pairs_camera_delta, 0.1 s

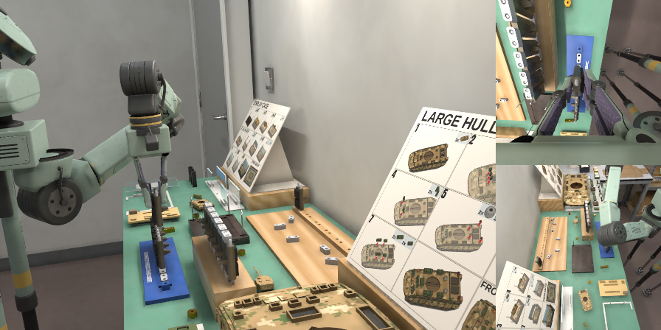R -196 66 997, 7 97 23, -95 13 -28, 18. Base. Camera 1275, -6 -97 -22

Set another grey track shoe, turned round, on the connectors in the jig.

position x=+1 y=+44 z=+8 rotation rx=+0.0 ry=+2.2 rz=+1.3 grip=-18 | base forward=+0 left=+0 turn_left=+0.0
